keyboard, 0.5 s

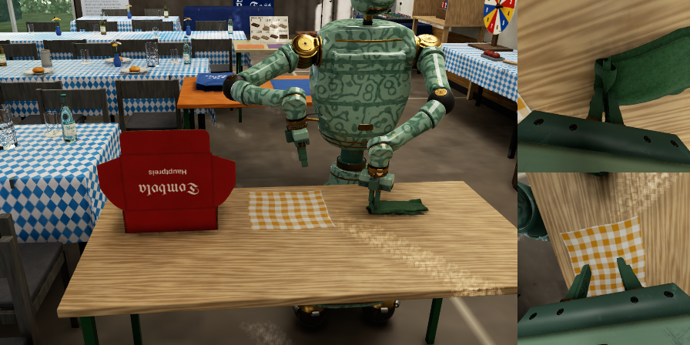R 154 613 1506, 18 98 1, 8 0 -100, 48. L 408 778 1496, 0 100 1, 89 0 -45, 6. Base. Camera 1582, 0 40 92, 100 0 0

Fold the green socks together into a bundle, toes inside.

R> f1 x8 L> a11 f1 s1 z26
